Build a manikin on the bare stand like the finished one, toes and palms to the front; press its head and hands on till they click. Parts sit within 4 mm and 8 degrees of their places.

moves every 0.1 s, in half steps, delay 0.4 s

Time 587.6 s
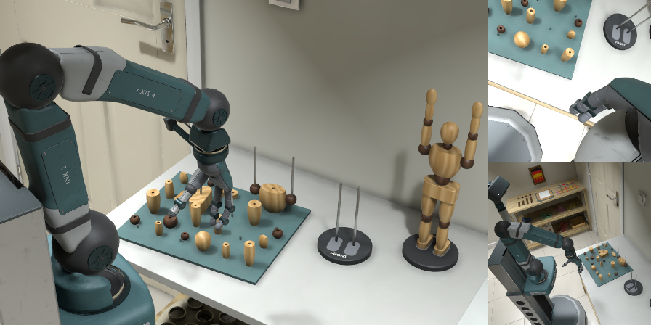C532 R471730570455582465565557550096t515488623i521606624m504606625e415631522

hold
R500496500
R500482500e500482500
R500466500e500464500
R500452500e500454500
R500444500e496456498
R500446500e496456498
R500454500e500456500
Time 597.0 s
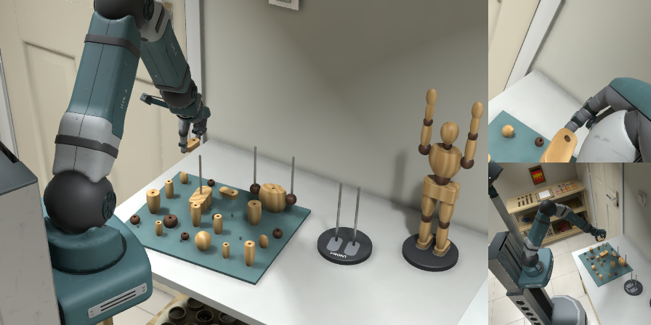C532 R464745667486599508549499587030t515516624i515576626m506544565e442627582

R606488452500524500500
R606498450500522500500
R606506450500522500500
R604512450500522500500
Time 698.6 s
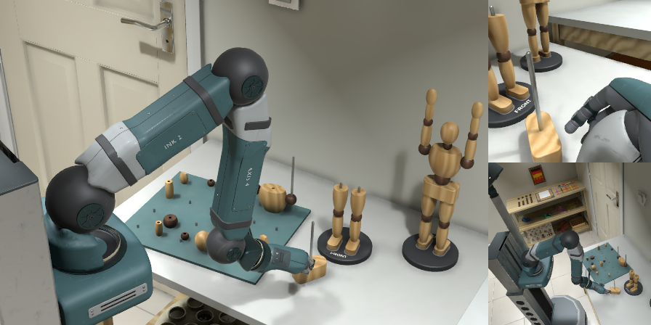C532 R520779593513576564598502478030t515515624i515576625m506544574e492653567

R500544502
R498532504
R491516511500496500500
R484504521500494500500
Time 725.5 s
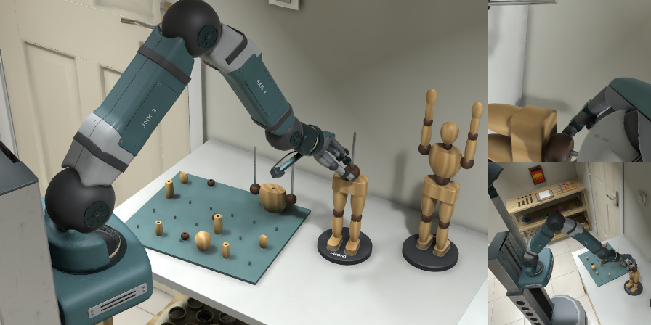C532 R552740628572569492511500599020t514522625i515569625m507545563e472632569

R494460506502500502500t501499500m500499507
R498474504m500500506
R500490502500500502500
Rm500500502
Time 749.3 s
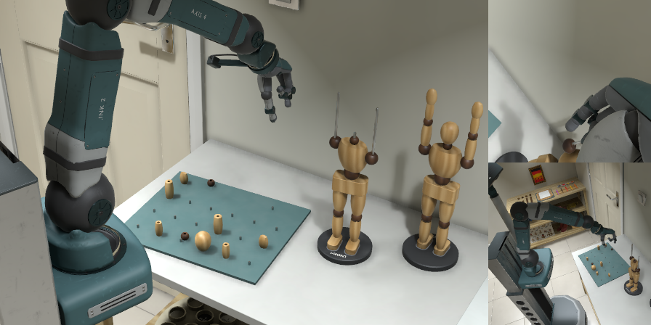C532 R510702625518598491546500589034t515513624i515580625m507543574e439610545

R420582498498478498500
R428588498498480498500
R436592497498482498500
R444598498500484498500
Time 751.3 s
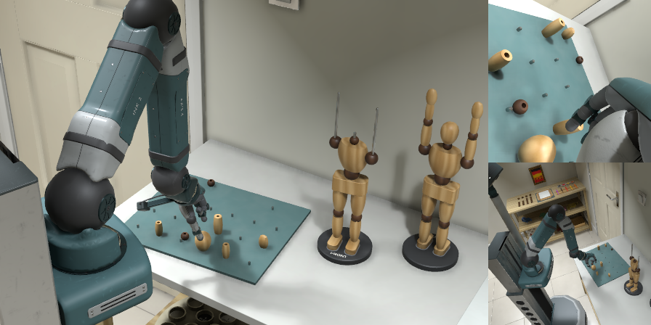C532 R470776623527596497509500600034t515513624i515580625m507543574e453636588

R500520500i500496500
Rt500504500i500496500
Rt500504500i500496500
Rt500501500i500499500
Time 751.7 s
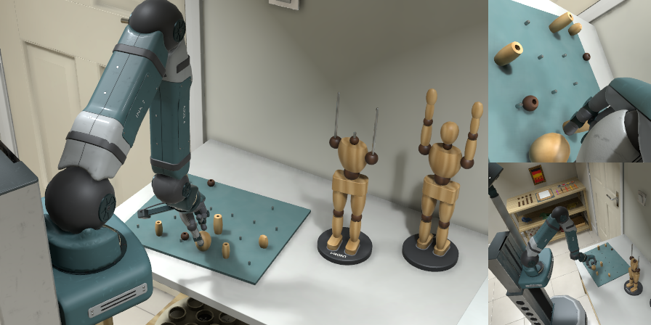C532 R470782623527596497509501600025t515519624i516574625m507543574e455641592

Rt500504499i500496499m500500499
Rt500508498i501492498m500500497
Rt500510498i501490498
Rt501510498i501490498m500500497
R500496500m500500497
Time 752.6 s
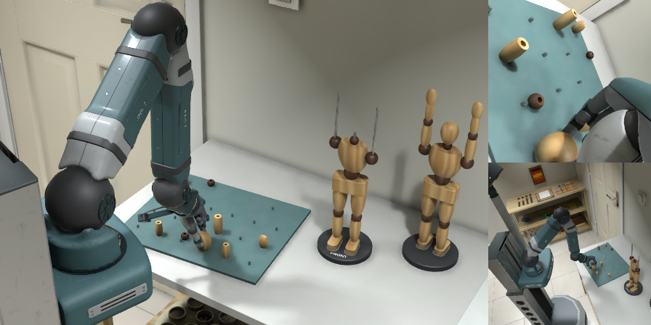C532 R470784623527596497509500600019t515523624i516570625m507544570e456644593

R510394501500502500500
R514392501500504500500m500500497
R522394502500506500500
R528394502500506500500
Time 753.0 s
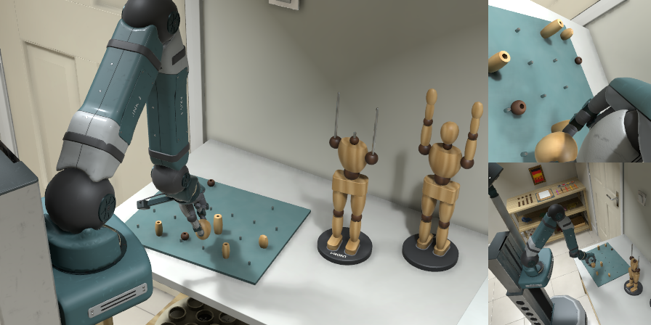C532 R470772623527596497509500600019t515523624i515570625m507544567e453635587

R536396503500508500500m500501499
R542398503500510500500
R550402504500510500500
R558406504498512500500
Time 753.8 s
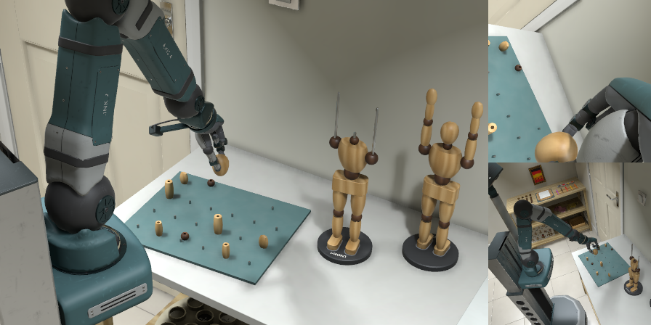C532 R482729624527596495519500598019t515523624i515570625m507545563e437611550

R588432505500516500500
R592434505500516500500
R592436505500514498500
R594440505500514498500
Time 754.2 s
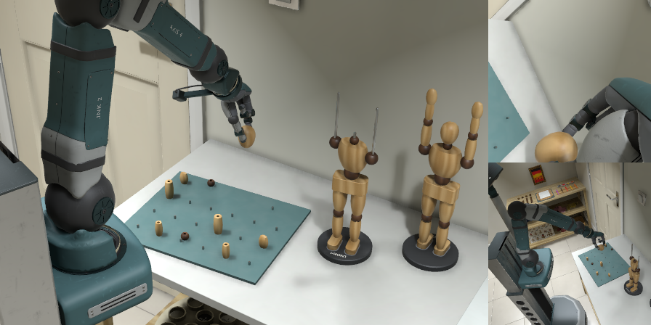C532 R497712625526596492529500596019t515523624i515570625m507545563e435609543

R598446506500514498500
R602452506500514498500
R604464506500512498500
R604478504500512500500
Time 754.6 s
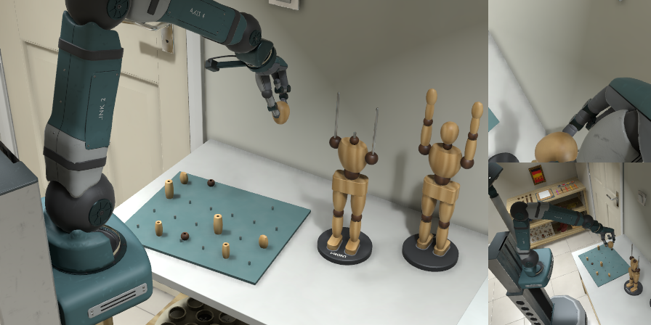C532 R515699627525596489539500592019t515523624i515570625m507545563e439610545

R604504504500512500500
R598532504500510498500
R570562503500506498500
R540574501500504498500
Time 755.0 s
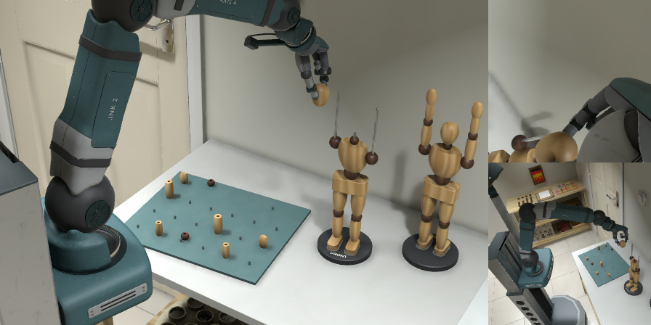C532 R535690628524596487547500588019t515523624i515570625m507545563e448613550

R516560499
R504534498
R500514500
R498504500
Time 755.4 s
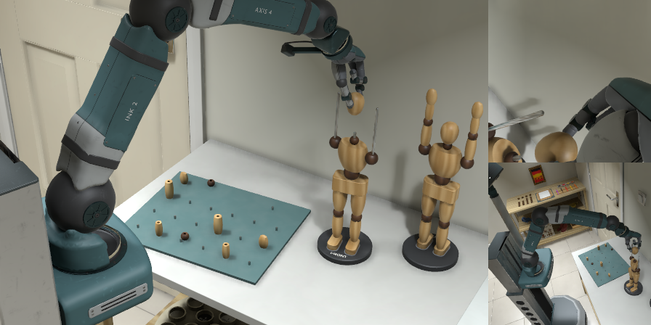C532 R552698629522596485553501585019t515523624i515570625m507545563e460620558

hold
hold
R494502498
R490506495
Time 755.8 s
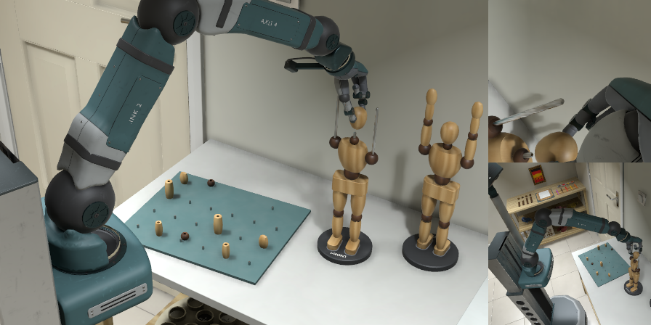C532 R553705629523596485553500585019t515523624i515570625m507545563e464622559

R492510495
R498510498500500500500
R502510500
R502508500
R502510500
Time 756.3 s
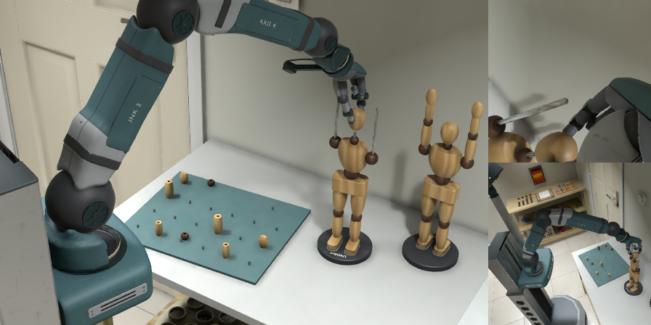C532 R552705628523596485553500585019t515523624i515570625m507545563e463622559

R500510500
R500508500
hold
hold
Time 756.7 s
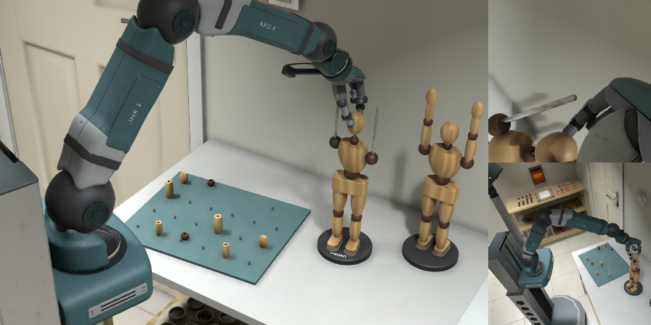C532 R552707628523596485553500585019t515523624i515570625m507545563e463622559

hold
R500506500t502518496i502482496m500500501
R500512500t503529491i504472490
R500514500t504532489i505469488
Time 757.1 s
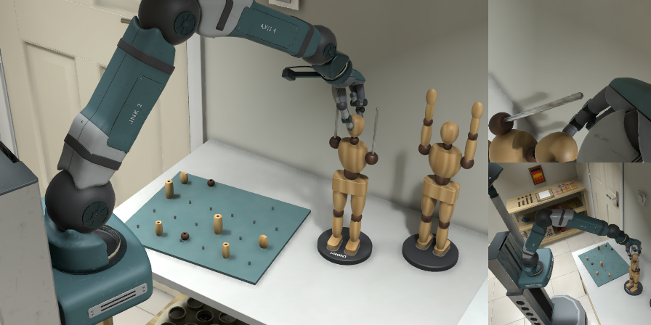C532 R552709628523596485553500585019t515523624i515570625m507545563e464622560

R498516500t503534488i505468487
R498520500m500500499
R500524498
R500524498
hold
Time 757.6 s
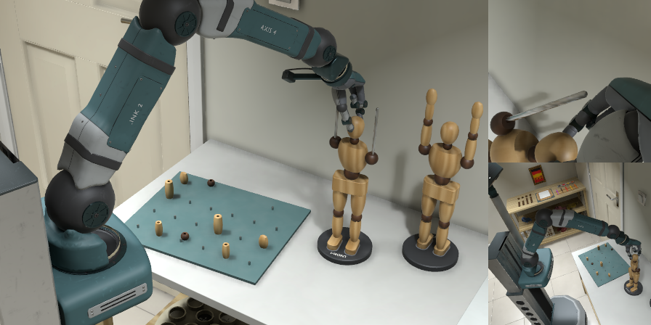C532 R552710628523596485553500585018t515524624i515568625m507545564e464623560

hold
R498514500t502518495i502483495
R498506502t501500500i500499500
R500502502t500498500i500502500
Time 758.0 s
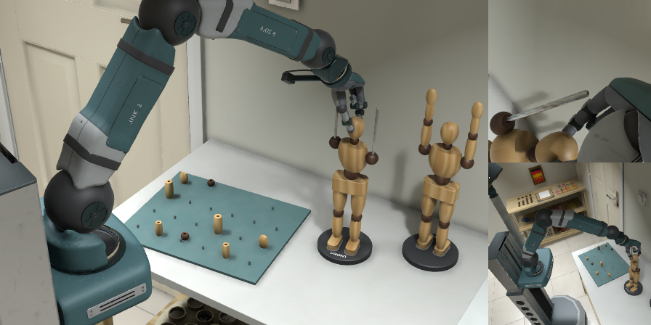C532 R552710628524596486553499585018t515524624i516569625m507545563e464623560

Rt500496500i500504500
R498500500t500492500i500508500m500499503
Rt501491500i500509500m500499506
R500498500t500495500i499505500
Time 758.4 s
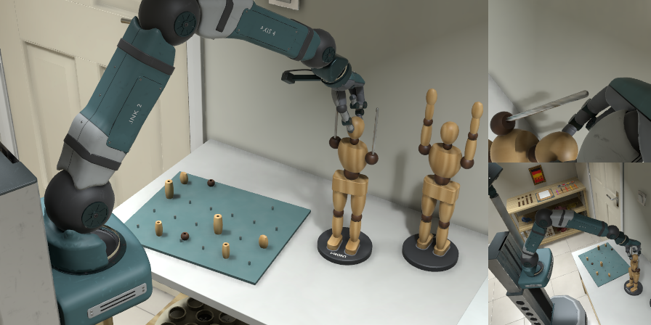C532 R552710628524596486553500585019t515524624i516570625m507545563e464623560

Rt500499500i499501500m500500506
Rt500501500m500500506
hold
R498494500
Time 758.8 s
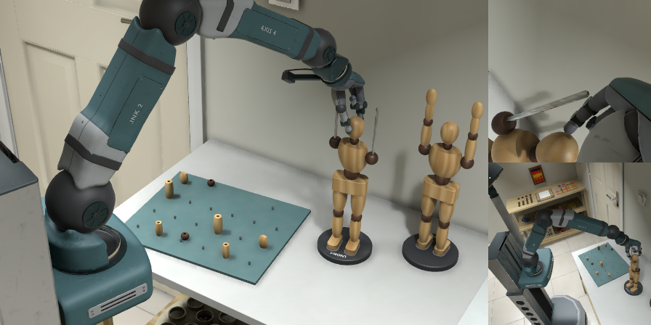C532 R552710628523596485553500585030t515516624i516577625m507544566e464623560

R496464500
R490428501500498498500
R472408504498492496500
R451410506498486494500
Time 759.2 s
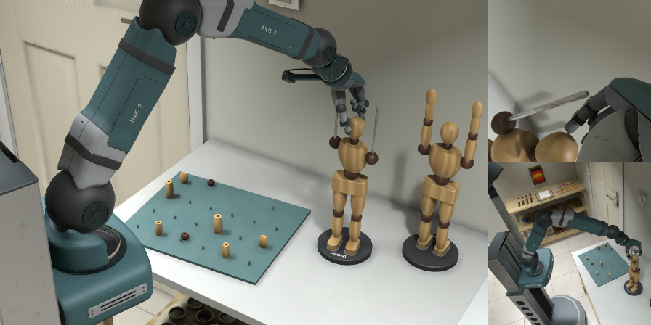C532 R552710628523596485553500585031t515515624i515579625m507543573e464623560

R425438510497478490500
R405470513495472488500
R395508514495470486500
R395534514497470486500
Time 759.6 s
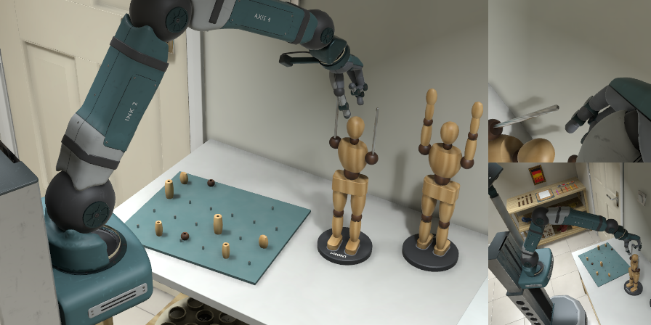C532 R550698629525596486551500586031t515515624i515578625m507543574e459619557

R401552512497470488500
R405562513497472488500
R411570513497472488500
R413576513499472488500
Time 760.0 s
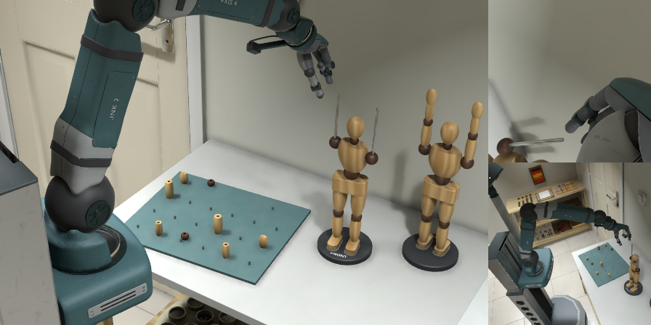C532 R532690631536593489534498594031t515515624i515578625m507543574e447613550

R417576512499474488500
R419578510499474490500
R423582510499476490500
R427588510499476490500
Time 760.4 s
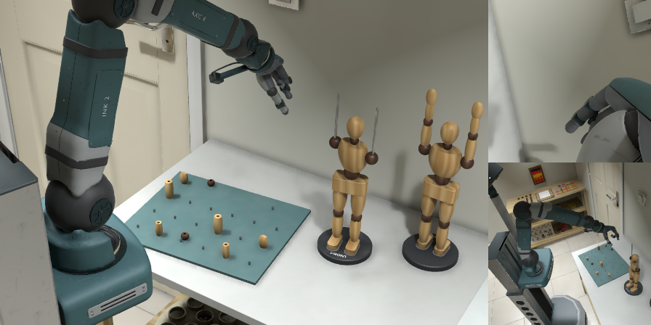C532 R514703633547588495514498599031t515515624i515578625m507543574e440611548

R433592509501478490500
R439594507501480492500
R445598506500482494500
R451602506500484494500
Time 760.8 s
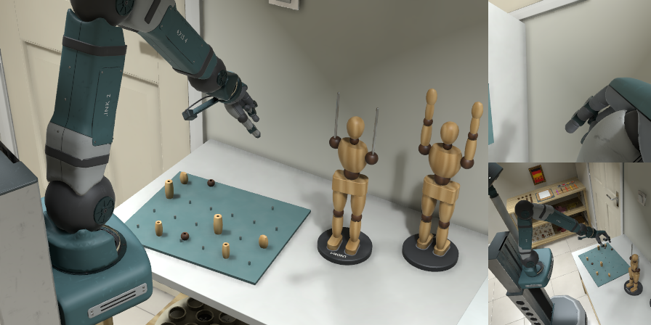C532 R498719636554584504496498600031t515515624i515578625m507543574e440612552

R460604505500486494500
R467606506500488496500
R474608504500492496500
R480608502500494498500
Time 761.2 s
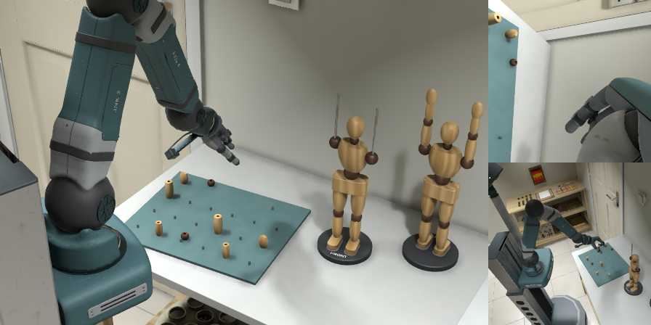C532 R486738637559580512481499598031t515515624i515578625m507543574e444617565

R486596501
R492576501
R496542500
R498514500
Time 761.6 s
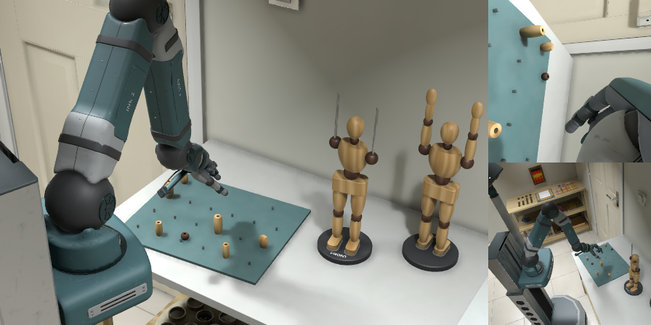C532 R479760638560578517473500596031t515515624i515578625m507543574e450631584

R500500500
hold
R500504500t500505500i500495500
R500522500
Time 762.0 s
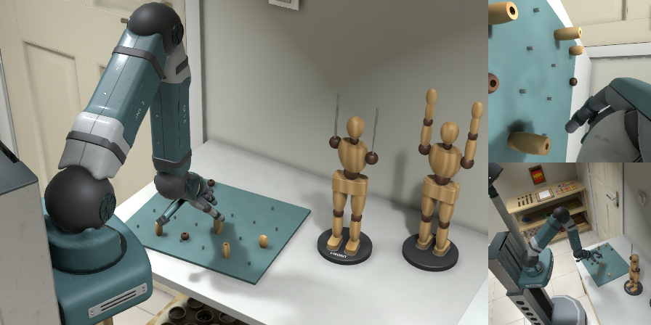C532 R477776639560578518472500596031t515515624i515578625m507543574e454644595

R500542500i500495500
R500548500t500504500i500495500
R500542500i500495500
R500524500t500504500i500495500
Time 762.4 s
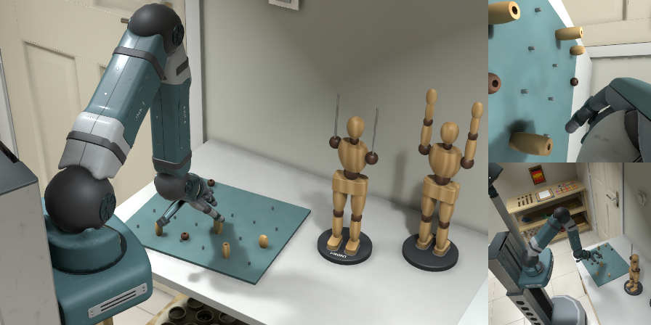C532 R477776639560578518472500596030t515516624i515577625m507543574e454645595

Rt500504500i500495500
Rt500504500i500495500
R498500500t500504500i500495500
Rt500504500i500495500
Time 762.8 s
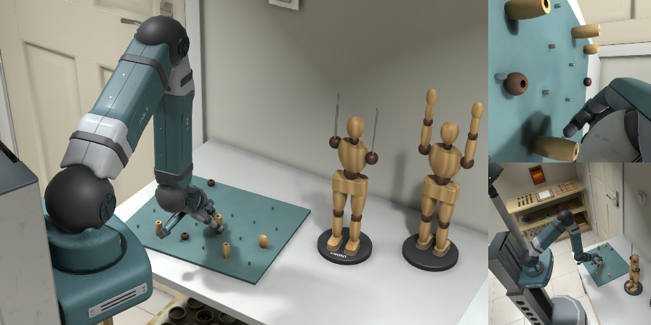C532 R477785639560578518472500596021t515521624i515571625m507543574e456653600

Rt500504500i501495500
Rt500504500i501494500
Rt500501500i500498500
Rt500504499i500494498
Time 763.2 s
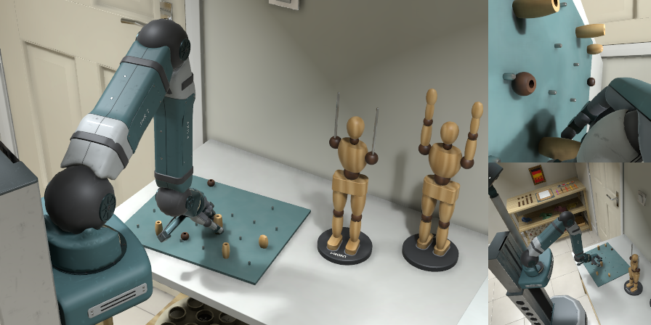C532 R477786639560578518472500596014t515526624i515565626m507543574e456654600

Rt500508498i501491497m500500497
hold
R500500500500500498500t500509498i501491497m500500497
Rm500500497
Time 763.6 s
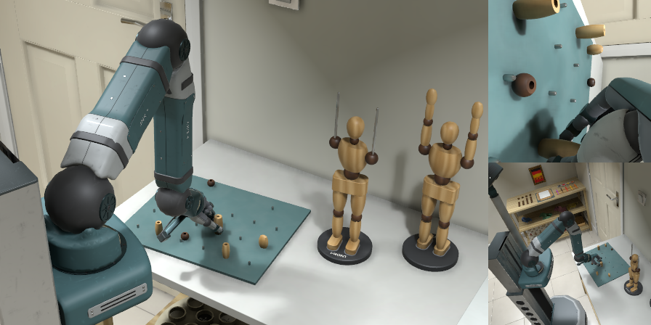C532 R477786639560578518471500596010t515528625i515562626m507543574e456654600

R500500498500500500500m500500497
R500496498t501509498m500500497
R500478500
R500454500m500500497
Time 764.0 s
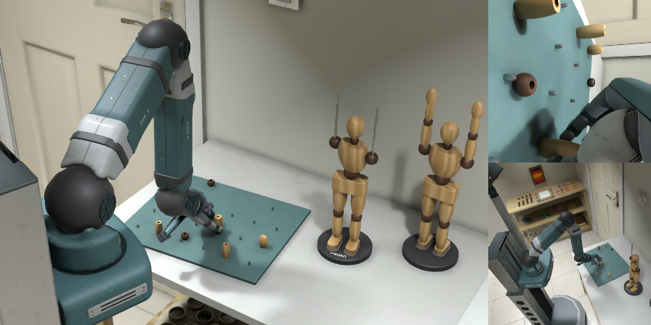C532 R477786639560578518471500596009t515529624i515561625m507544571e456654600

R502426500
R506406498
R512394499500502500500m500500497
R518392499500504500500
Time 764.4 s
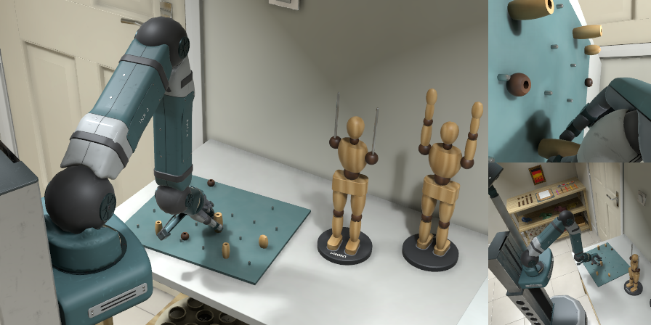C532 R477783639560578518471500596009t515529624i515561625m507544567e456653600

R526394500500506500500
R534398499500508500500m500501499
R542400499500508500500
R550404500500510500500
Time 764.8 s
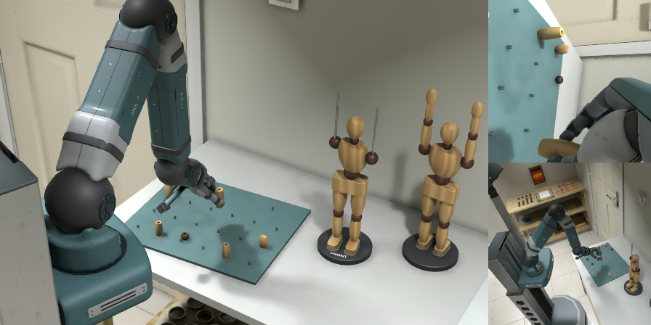C532 R479764639561578517472500596009t515529624i515561625m507544564e452636589

R558408498500512500500
R564412497500512500500
R570416499500514500500
R576420498500514500500
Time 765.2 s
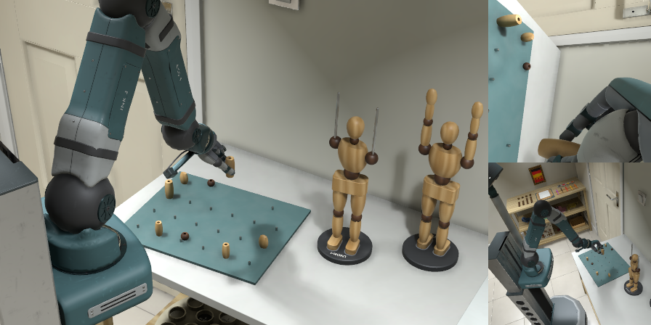C532 R486743639561578514477500597009t515529624i515561625m507545562e446621572

R580424498500514500500
R583426496500514500500
R583426496500514500500
R583426496500514500500
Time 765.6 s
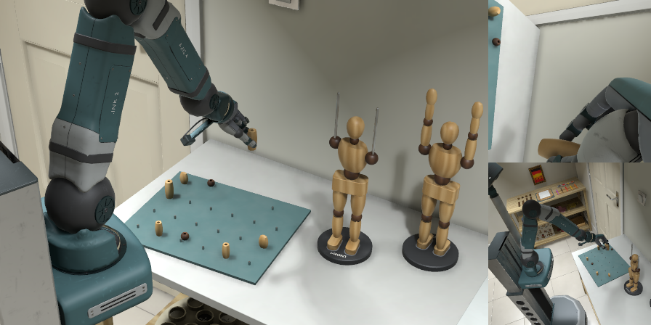C532 R499725638562578509487500599009t515529624i515561625m507545562e443614559

R582428498500512498500
R582428498500512498500
R585428497500512500500
R583428496500512500500
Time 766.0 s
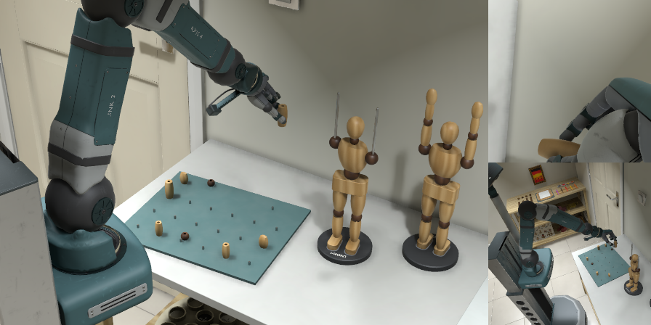C532 R515709638563578502497500600009t515529624i515561625m507545562e443613553

R575438496500510500500
R564452497500508498500
R538480497
R516504497
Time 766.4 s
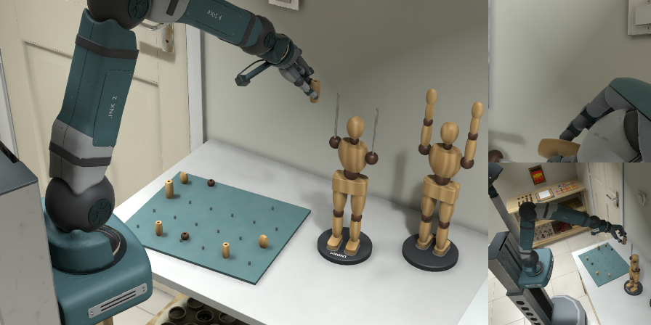C532 R532694637563578496506500600009t515529624i515561625m507545562e446613552

R502510498
hold
hold
hold
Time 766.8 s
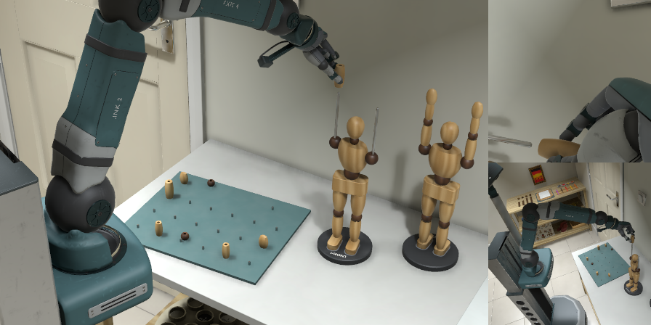C532 R543687637563578493510500599009t515529624i515561625m507545562e450614553

R498504500
R496508500
R498510500
R500512500
R504510500
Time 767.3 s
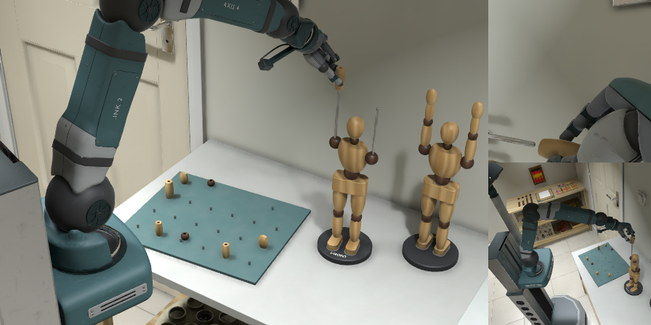C532 R543688637563577493510500599009t515529624i515561625m507545562e450614553

R504508502
R502508502
R500512500
hold
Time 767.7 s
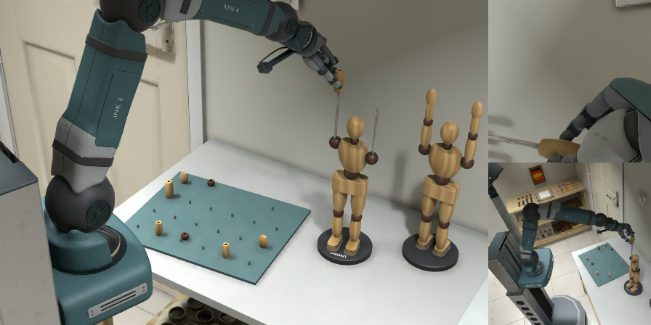C532 R542690637563577493510500599009t515529624i515561625m507545562e450615554

hold
hold
R494520494
R489542487
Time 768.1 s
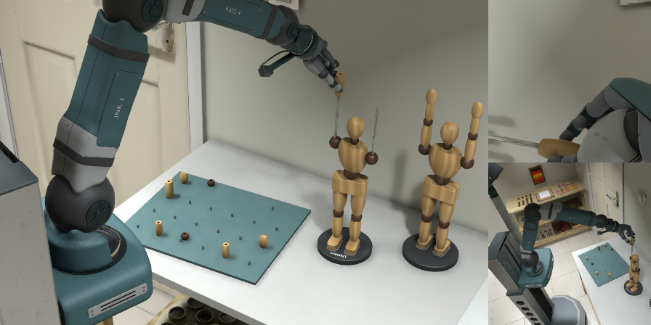C532 R543692637563577493510500599009t515529624i515561625m507545562e451615555

R487560481500502500500
R489570481
R493578487
R498578494
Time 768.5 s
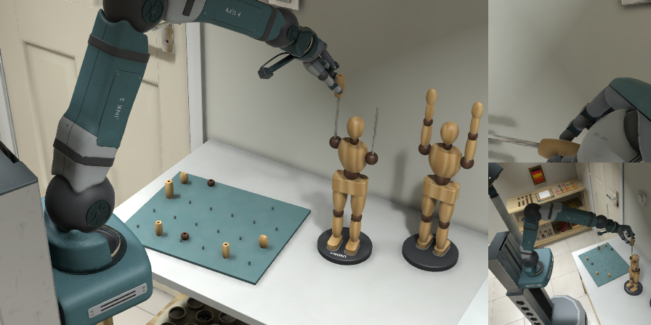C532 R542693636563577493510500599009t515529624i515561625m507545562e451615555

R500566498
R500550500
R498528500
hold
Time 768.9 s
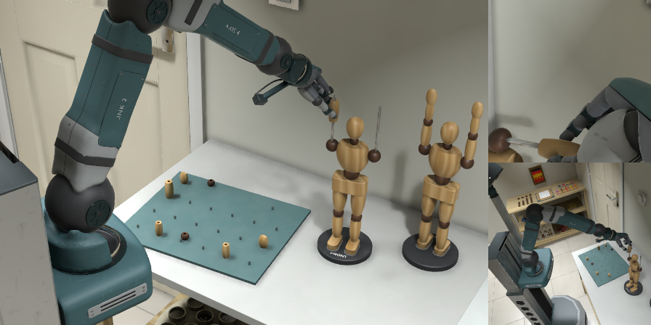C532 R540707633563577493511500599009t515529624i515561625m507545562e453617557

R500500500
hold
hold
R500498500t501505499i501496499
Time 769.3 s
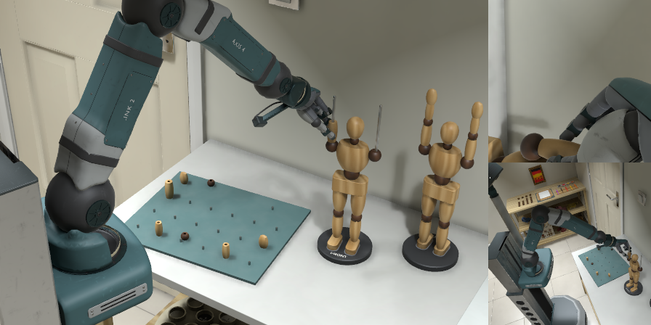C532 R540718633563577493511500599009t515529624i515561625m507545562e457620560

R500496500t501500500i500499500
R500492500t500498500i500502500
R500488500t500496500i500504500
R500486500t500491500i500511500m500500502
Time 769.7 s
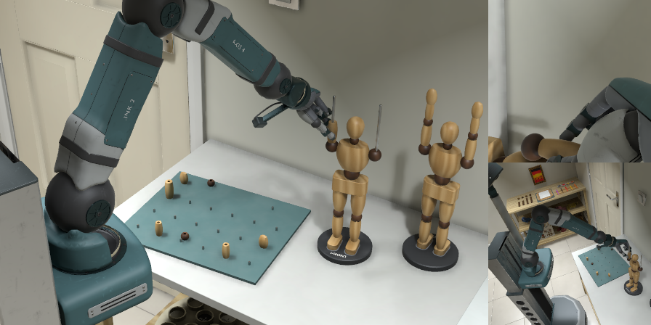C532 R540718633563577493511500599009t515529624i515561625m507545562e457620560

R494486502500500502500t500493500m500497504
R465494507502498504500t500496500m499499508
R431504515505496508500m499500508
R410518525509498513500t500501500m500500506
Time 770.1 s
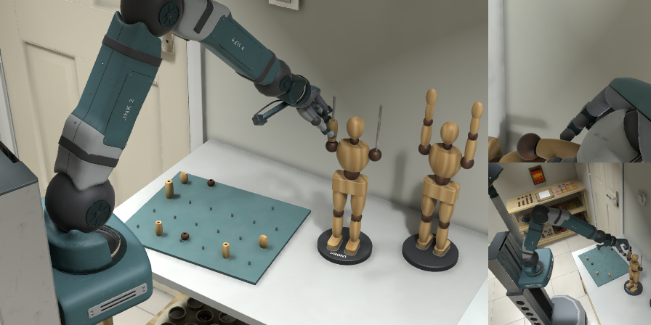C532 R540716633563577493511500599014t515525625i515564626m507545562e457619560

R403528533513502519500m500500504
R403538539512504525500
R403542541512506527500
R405544541512508527500
